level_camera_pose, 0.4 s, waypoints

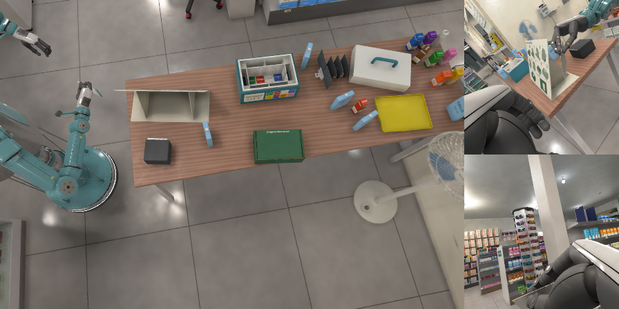R -702 1254 728, -46 39 80, 66 -46 60, 0, tips 16 40 124, 21 50 126, 4 52 125. L -920 1258 905, 12 98 -15, -98 14 12, 32, tips 15 -23 125, 21 -70 125, 4 -70 126. Base. Camera 2278, 0 96 30, 100 0 0
R324814432454539580566454560000t500500500i500500500m500500500 L270815476512598485402514512032t500500500i500500500m500500500 B500500500

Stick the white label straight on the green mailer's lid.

R315814439439518577557442558000t502508497i499492497m500497498 L270814481505600493403507524032t500500499m500500499
